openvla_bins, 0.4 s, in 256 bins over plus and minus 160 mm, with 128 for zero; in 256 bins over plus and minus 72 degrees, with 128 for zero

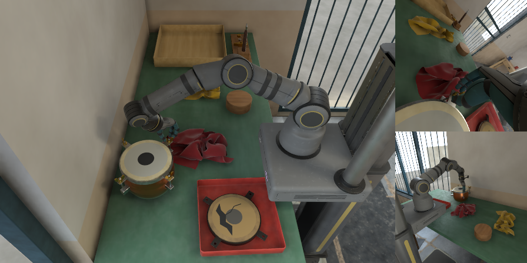R -107 20 1061, 1 69 73, 76 -47 44, 16, tips 11 25 105, 17 53 106, 3 54 106. Base. Camera 945, 0 -69 -73

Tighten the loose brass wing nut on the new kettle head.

127 122 121 128 108 108 0 129 128 128 128 128 128 128 127 127 128 128 128
